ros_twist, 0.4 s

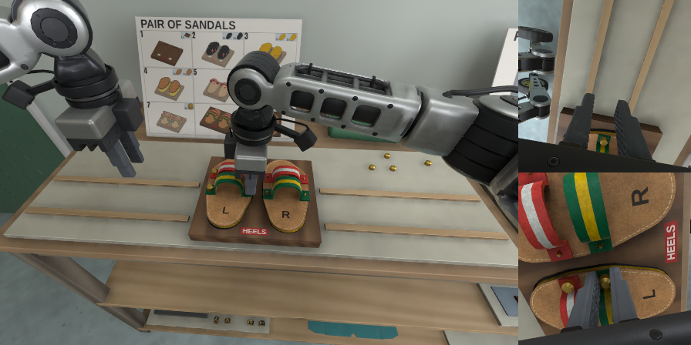R 427 37 74, 0 5 -100, -100 -1 0, 13. L 400 235 147, 0 0 -100, 100 0 0, 24. Base. Head 3 46. Camera 120 4 426, 69 4 -72, 5 -100 0

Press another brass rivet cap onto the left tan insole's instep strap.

right_twist: {linear: {x: 0.000, y: 0.002, z: -0.022}, angular: {x: 0.00, y: 0.00, z: 0.00}}
right_gripper: {position: 0.000}
left_twist: {linear: {x: 0.000, y: 0.000, z: 0.000}, angular: {x: 0.00, y: 0.00, z: 0.00}}
left_gripper: {position: 0.024}
cmd_vel: {linear: {x: 0.000, y: 0.000}, angular: {z: 0.000}}
head: {pan: 0.00, tilt: 0.00}
